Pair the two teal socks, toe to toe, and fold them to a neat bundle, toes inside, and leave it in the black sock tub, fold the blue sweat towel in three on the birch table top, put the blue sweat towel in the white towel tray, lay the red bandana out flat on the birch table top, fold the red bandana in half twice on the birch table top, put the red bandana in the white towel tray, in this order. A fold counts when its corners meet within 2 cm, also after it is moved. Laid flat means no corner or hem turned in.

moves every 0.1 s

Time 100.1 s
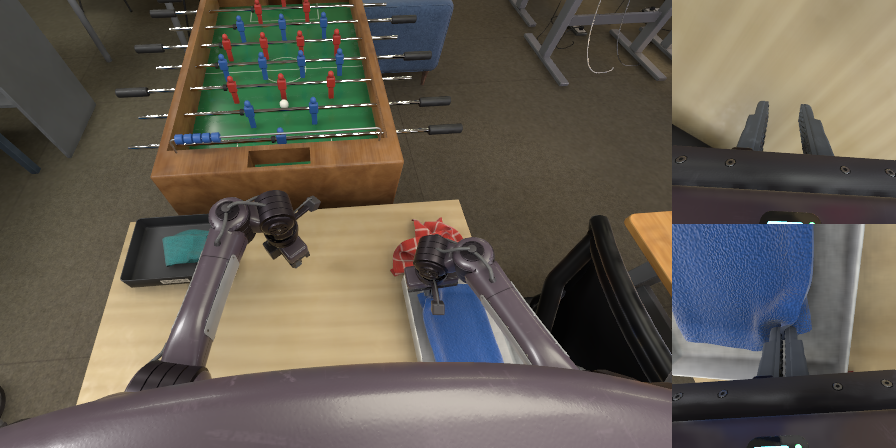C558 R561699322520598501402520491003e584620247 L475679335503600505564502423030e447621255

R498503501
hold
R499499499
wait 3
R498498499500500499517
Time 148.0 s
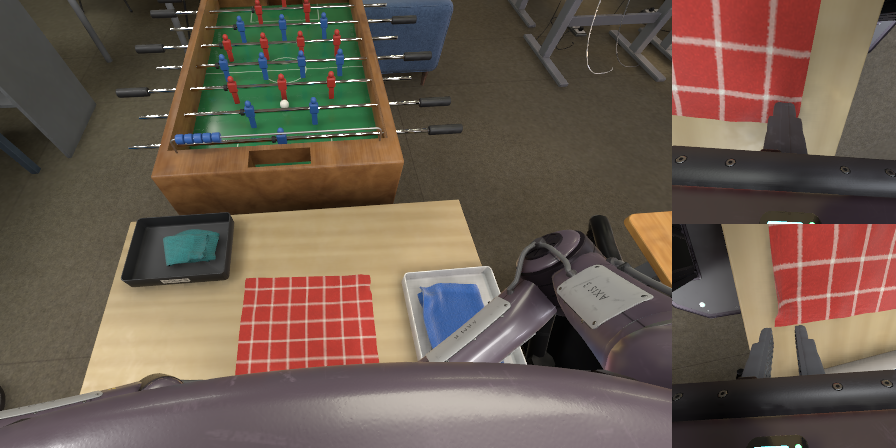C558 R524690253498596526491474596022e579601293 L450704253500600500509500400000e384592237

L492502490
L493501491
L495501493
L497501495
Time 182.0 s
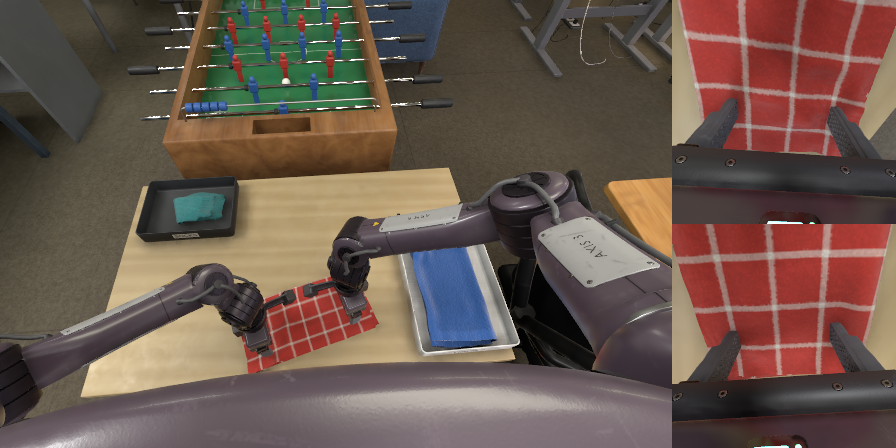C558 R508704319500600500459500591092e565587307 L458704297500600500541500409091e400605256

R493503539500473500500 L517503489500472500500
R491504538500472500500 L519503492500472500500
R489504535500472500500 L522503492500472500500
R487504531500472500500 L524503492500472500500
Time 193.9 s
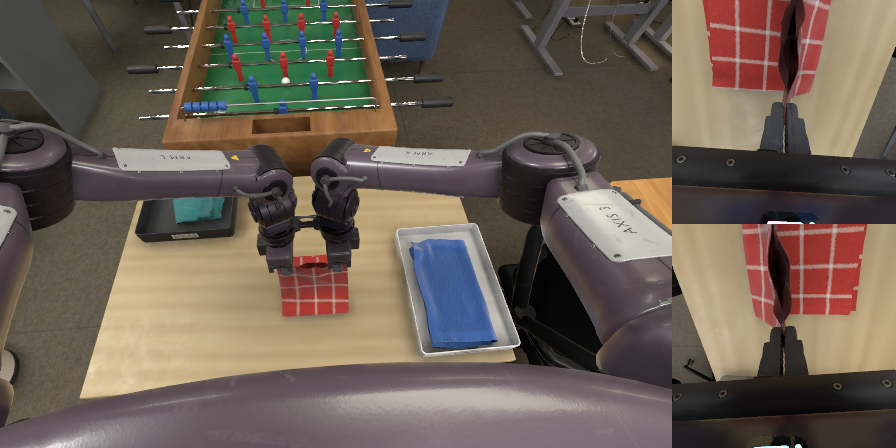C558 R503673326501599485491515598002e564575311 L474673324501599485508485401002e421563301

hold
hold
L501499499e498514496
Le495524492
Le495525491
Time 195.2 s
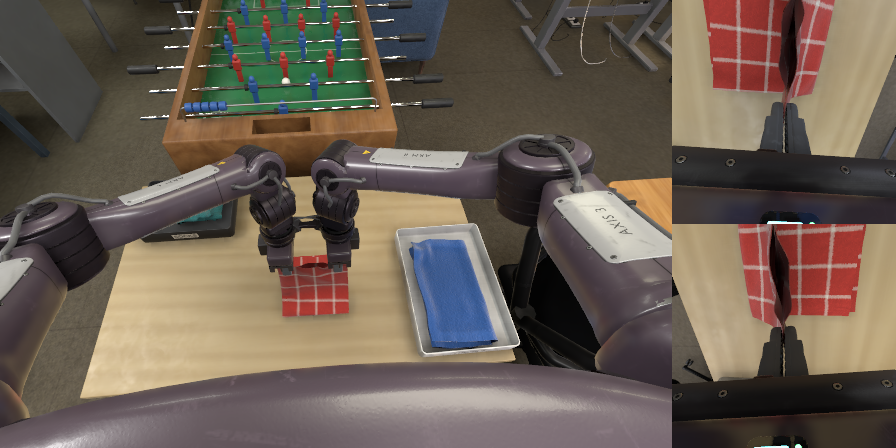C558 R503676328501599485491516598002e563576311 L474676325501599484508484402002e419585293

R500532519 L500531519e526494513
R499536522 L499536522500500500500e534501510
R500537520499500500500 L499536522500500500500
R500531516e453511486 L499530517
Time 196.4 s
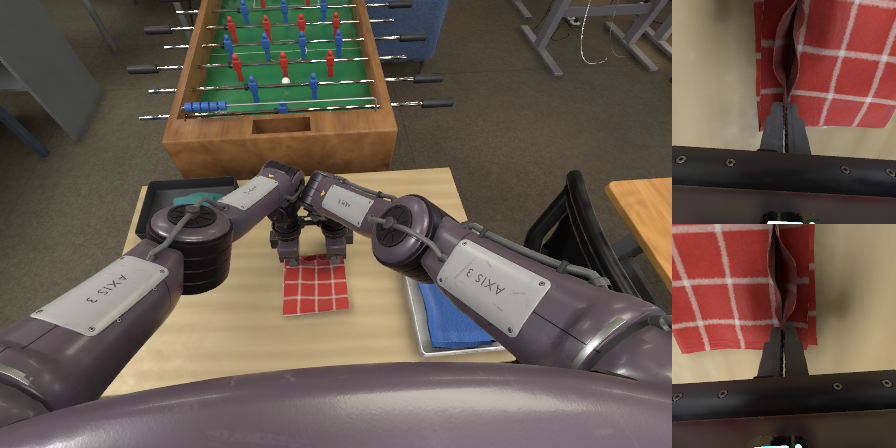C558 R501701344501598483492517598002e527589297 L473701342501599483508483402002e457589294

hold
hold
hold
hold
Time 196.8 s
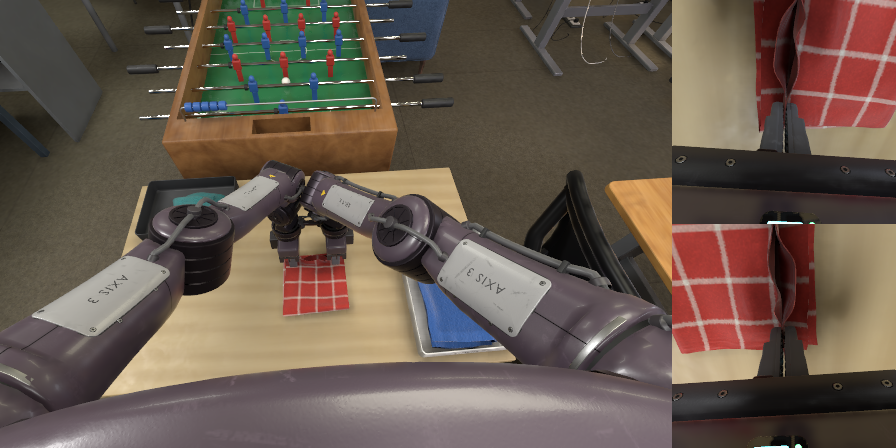C558 R502701344501598483492517598002e528589297 L473701342501599483508483402002e458589294

R502499498500499500520 L499497496500500500520
R501498499e501499501
R501498499
R502498499
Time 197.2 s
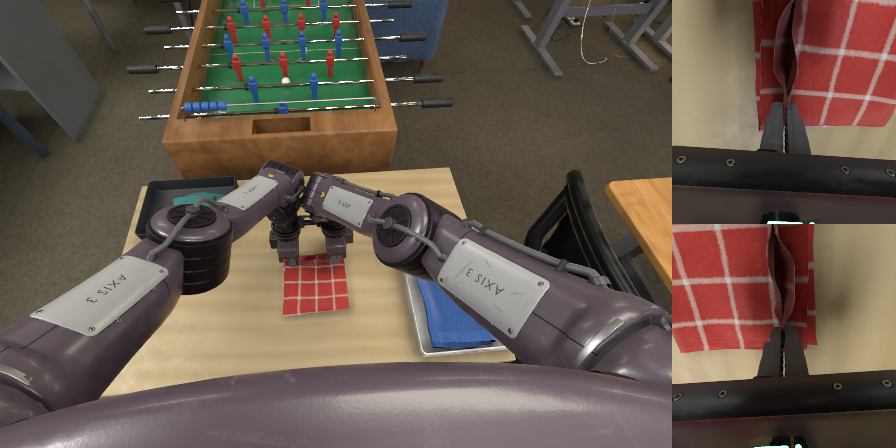C558 R501701345502598482491518598008e528588298 L473701342501598483508483402002e457589295

R501497498
R501496498
R501493500 L500493498
R501488503 L499487501
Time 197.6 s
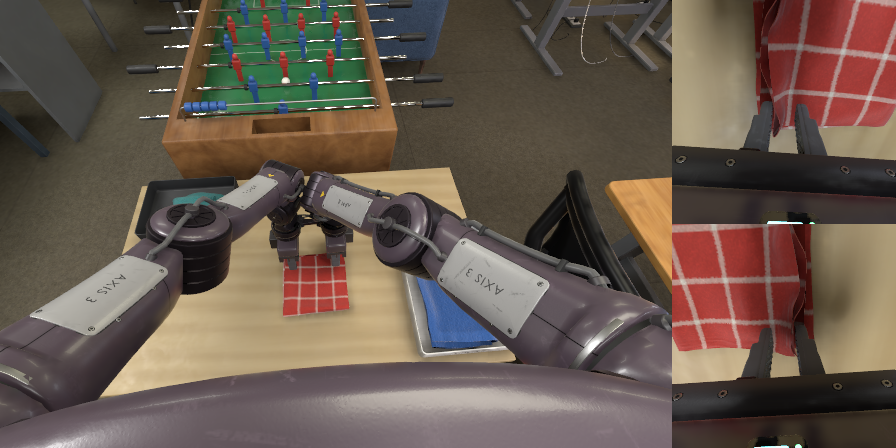C558 R501700345502598483491518598022e528588298 L473700342501598483508483402022e457589295

R501481506e505486510 L499479504
R501476506e508481515 L498475504
R502478504e509483512 L499478502
R501484499e507489508 L499484499
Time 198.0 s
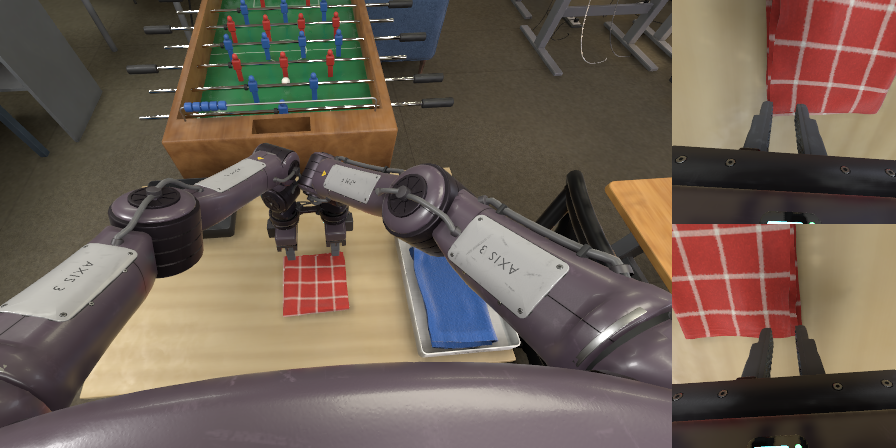C559 R501692349502598483491517598022e531580304 L473692345501599483508483402022e448585298

R502490497e502496502 L500490497
L500496496
hold
hold
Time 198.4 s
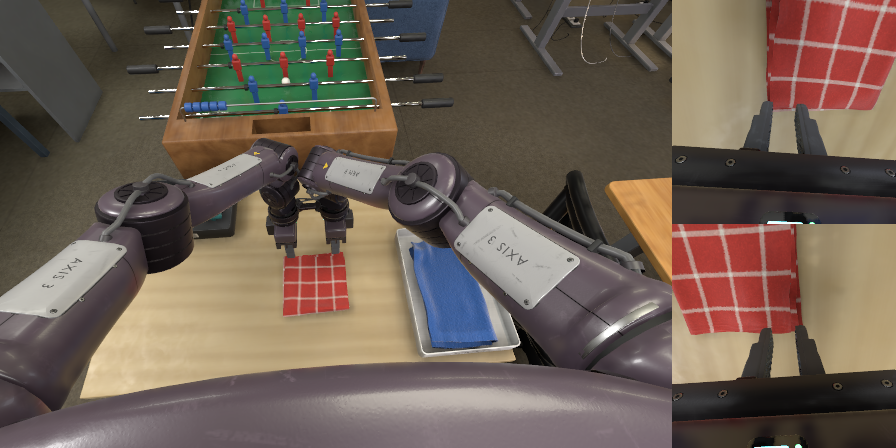C558 R501690349502598483491517598022e532579305 L473690345501598483508483402022e446584299

hold
hold
R502498496 L500498496
R502497494 L500497495
hold
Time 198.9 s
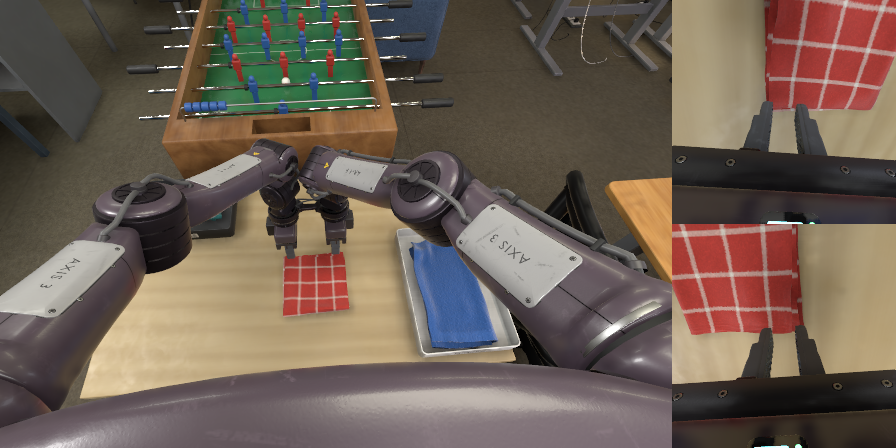C559 R501690348502598483491517598022e533578306 L473690344501598483508483402022e445584298

hold
R502498497
hold
R502498496501500500492 L500499497500500500518
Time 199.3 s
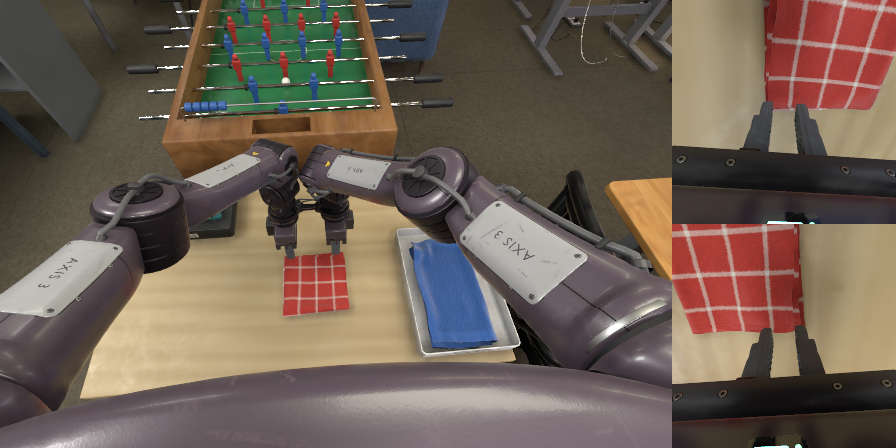C559 R501690348502598483491517598022e534578306 L473689344501598483508483402022e444584299

R503500489 L500500493501500500500
R504502481502501500486e525501506 L500500489503500501536
R504503471504501500500e539504507 L500501485505500501500e474500497
R505502463506500500500e544504506 L501502482506500500500
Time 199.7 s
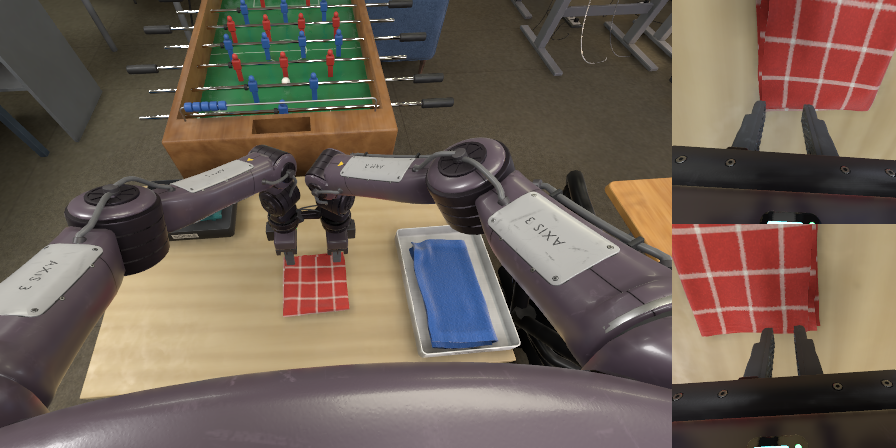C559 R502691341502599486492514599013e546577309 L473690341500599487508487401043e436584297

R505503457507499501488 L501502479506500500532
R504504452507499501500 L501503477507500500500
R504507452506500501500 L501502478507500500500
R504510457505500501500 L501502482505500501500
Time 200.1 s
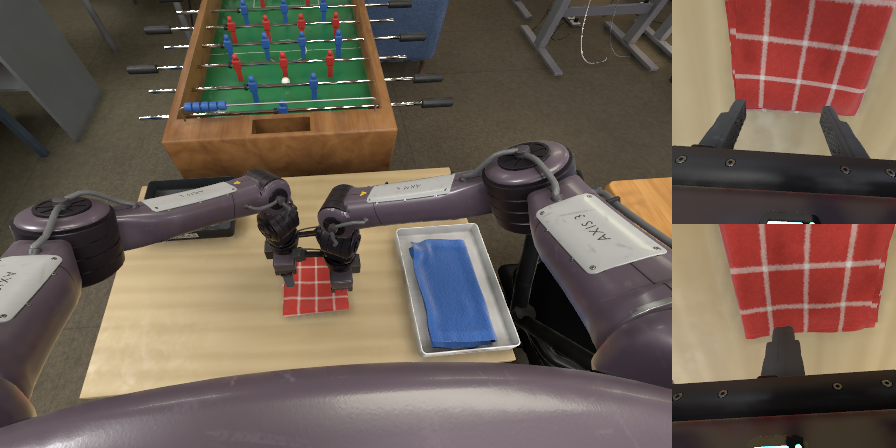C558 R504693322500600497491503600000e562579310 L473691332500600497508497400075e422585294

R503514466503500500500 L501502488503500500500
R502516479502500500500 L500500495502500500500
R501515489e495507497
R500511496 L500500499
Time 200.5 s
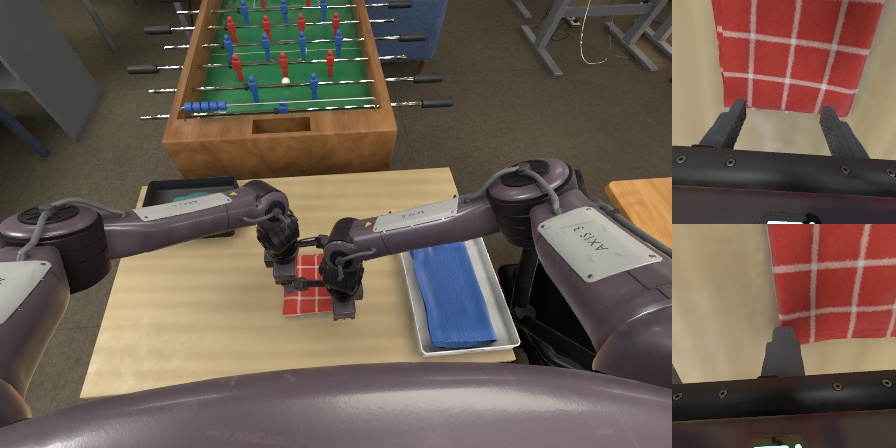C558 R505699312500600501491499600000e563583308 L473692329499600500508500400075e420586292

R500506499
hold
R501499501
R501500503
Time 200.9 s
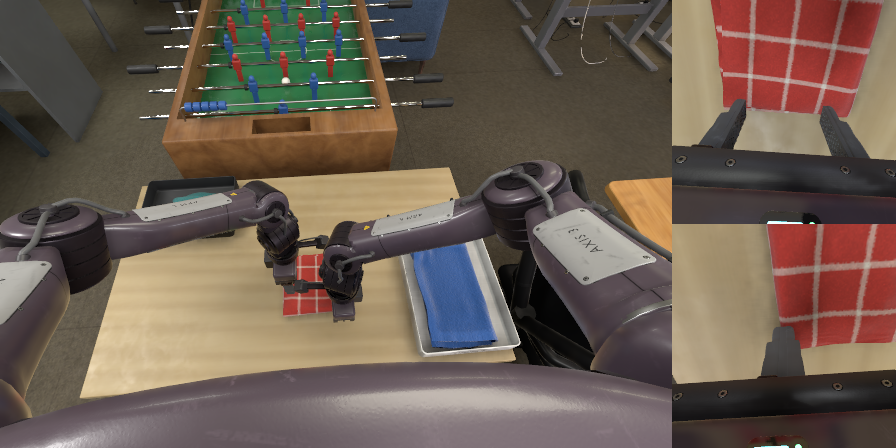C558 R505701312500600500491500600000e563584308 L473692329499600500508500400075e420586292

R500500504
R499499503
R500497501500500500510
R500493501
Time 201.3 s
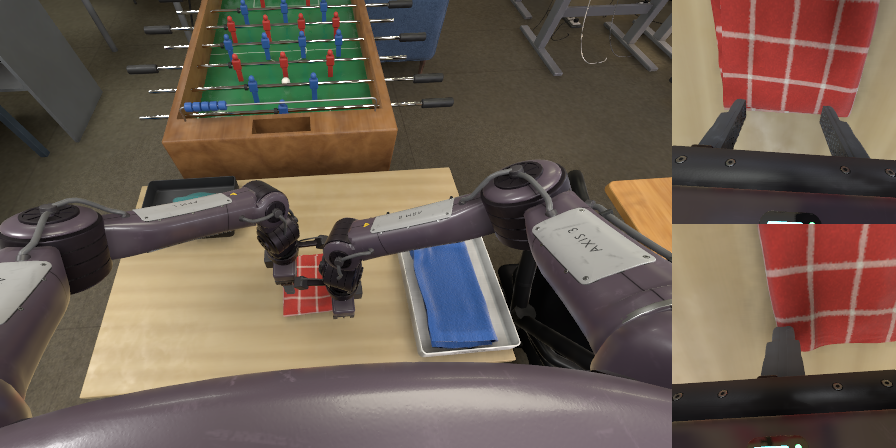C558 R505701313500600500491500600000e563584308 L473692329499600500508500400075e420586292

R499488506500500500540
R498484515500500500540
R496484526500500500540
R494487534500500500540
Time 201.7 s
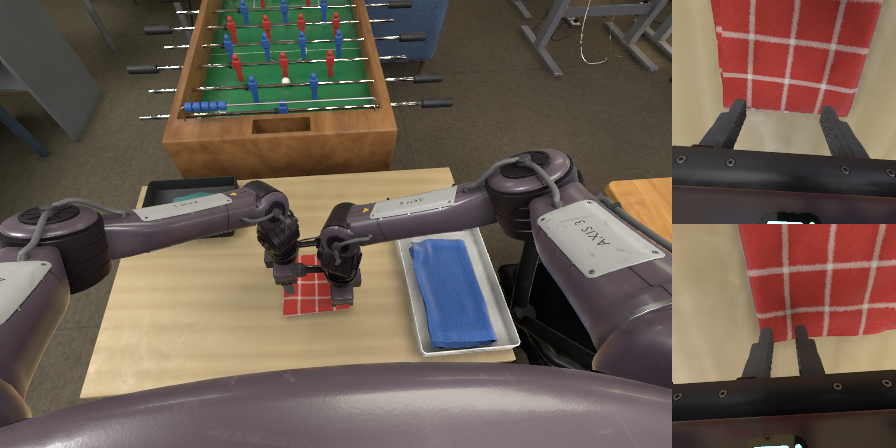C558 R504695320500600500491500600029e562580310 L473692329499600500508500400075e420586292

R494490532500500500540
R495493524500500500532
R498496513
R500498505
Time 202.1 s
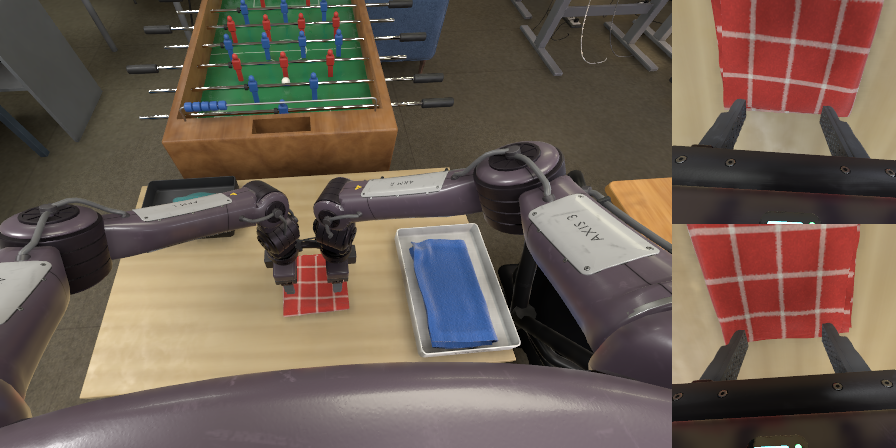C558 R502692331500600500491500600076e558579310 L473692329499600500508500400075e420586292

hold
hold
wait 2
L501499500
R500500500 L501499501
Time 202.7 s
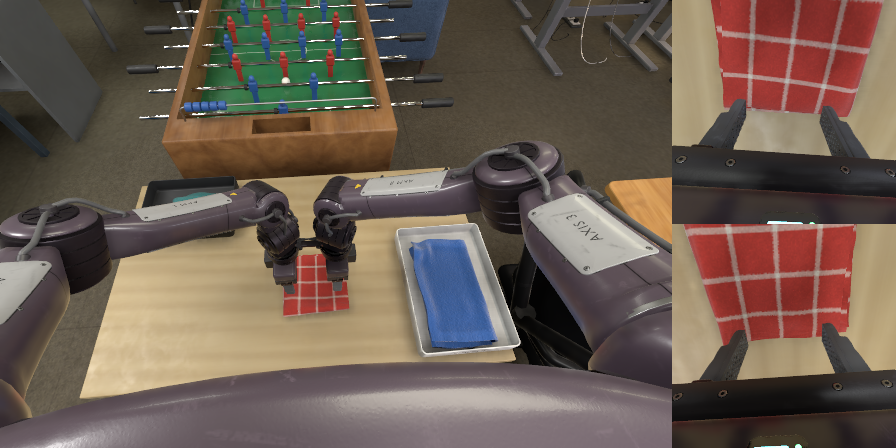C558 R502692332500600500491500600076e558579310 L473692329499600500508500400075e420586292

hold
hold
R500504499e495500499 L500504499
R500509499e493503498 L500509499
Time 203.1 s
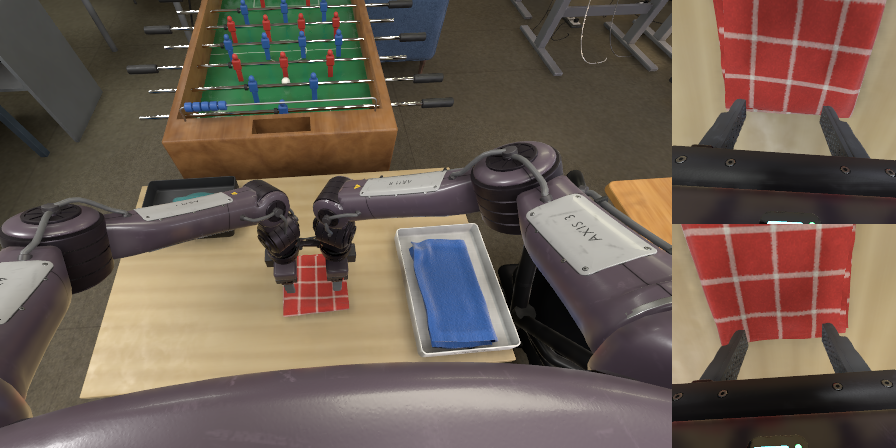C558 R502693332500600500491500600076e557579310 L473693330499600500508500400075e421586292

R501515499e491509496 L501515499
R502519499e490512494 L501520499
R501519499 L501519499
R500516499 L500515499
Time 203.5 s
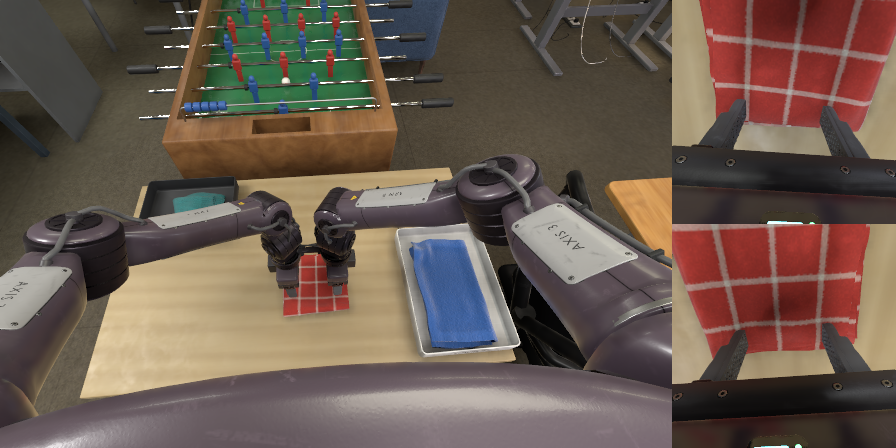C558 R502701332500600500491500600076e553583308 L474701330499600500508500400075e425590291

R501510499 L500511498
R500506498 L500506498
R501503492 L501502492
R502503484 L501502485
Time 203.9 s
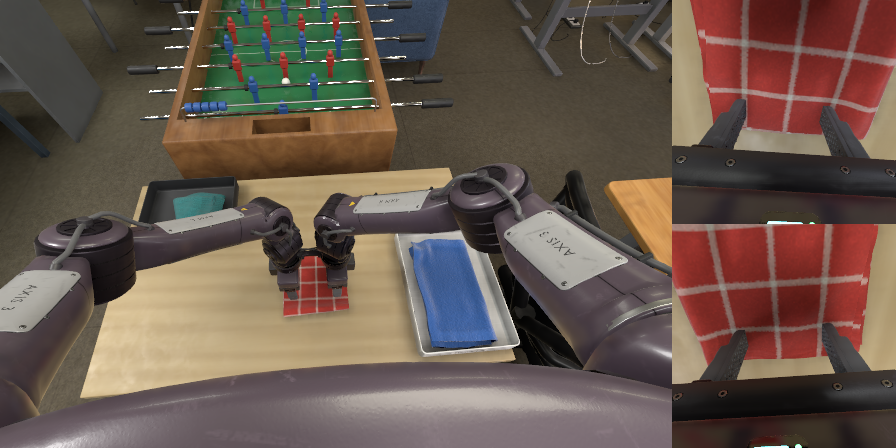C558 R502704332500600501491499600076e552585307 L474704329499600501508501400075e426591291

R503503473 L502502473
R504503463 L503502463
R505503457 L503502458e486504491
R505503456 L503502457e487504491
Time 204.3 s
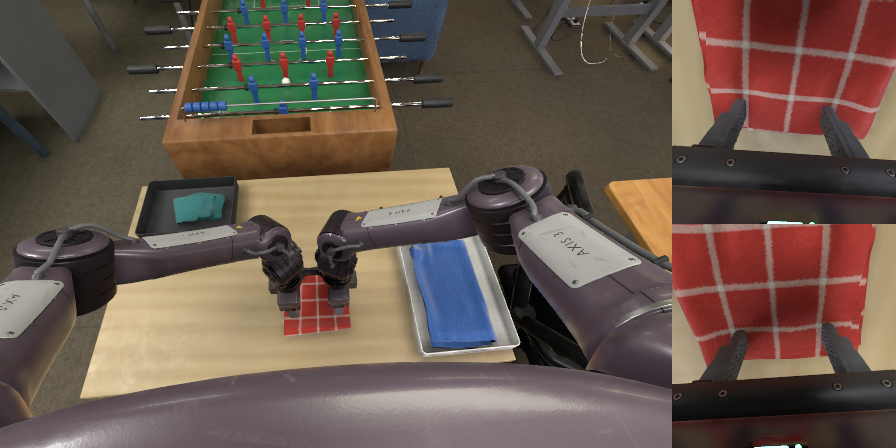C558 R503704318500600501491499600076e559586307 L475704316500600501508501400075e419593288

R505503457e510504497 L503502457e488505490
R505503460e508504497 L502502460e490506490
R504503468e506505497 L501502469e494505492
R503502478 L501502478e496503495
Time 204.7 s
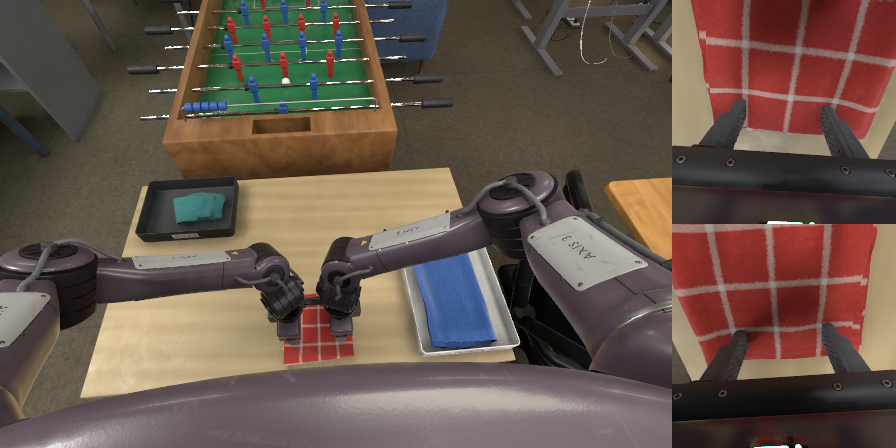C558 R504704303500600501491500600076e562587306 L476704301500600501508501400075e415594284

R502498488 L500498488
R501492495 L500491495
R500482501 L500481501
R500475504 L500475504
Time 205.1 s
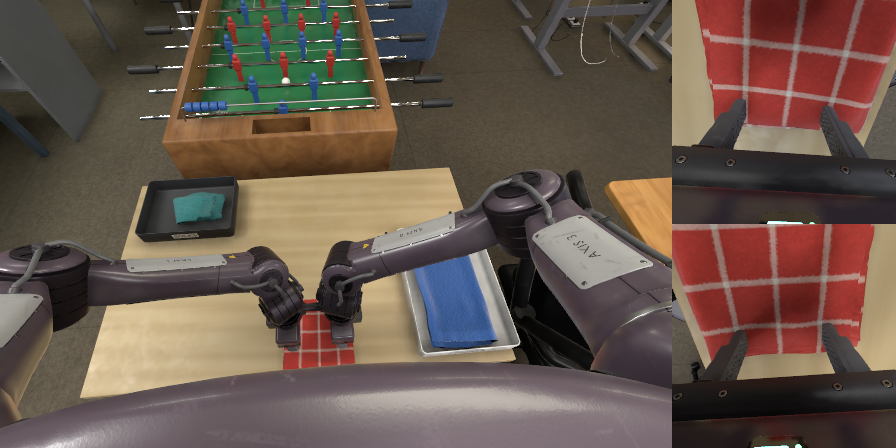C558 R505700300500600500491500600076e564586307 L476700298500600500508500400075e413593283

R500477505 L500478504
R500484503 L500484504
R501492502 L500492502
L500497500
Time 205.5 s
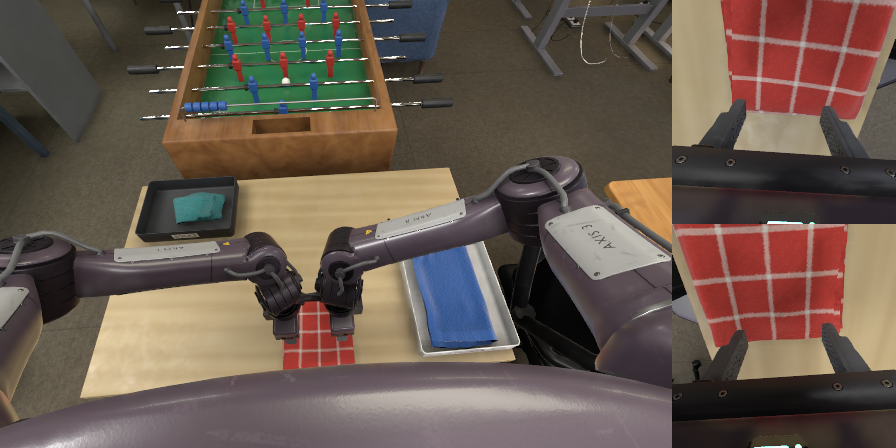C558 R504693302500600500491500600076e566582308 L476693300499600500508500400075e411591284

hold
R500499499
R500500499500500500480
R501501503499500500500
R502503508498500500460
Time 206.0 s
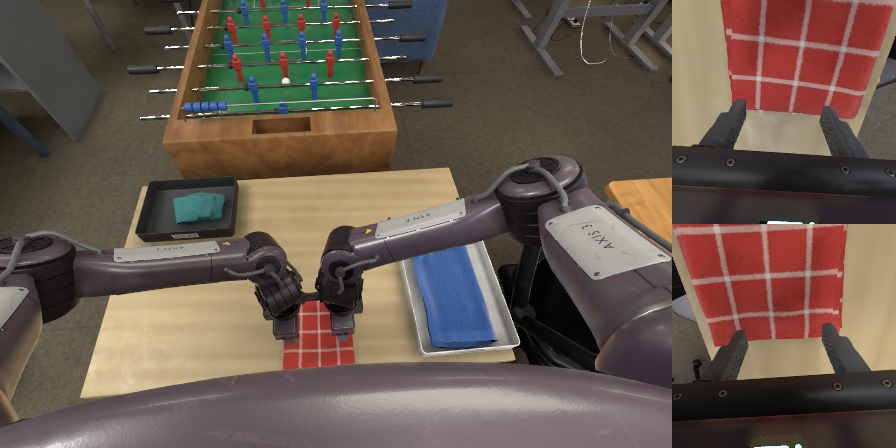C558 R505693303500600499491501600076e566582308 L476693300499600500508500400075e411591284

R502506516496500500460
R503508520495500500460e492498502
R503509522495500500470
R503510521495500500500
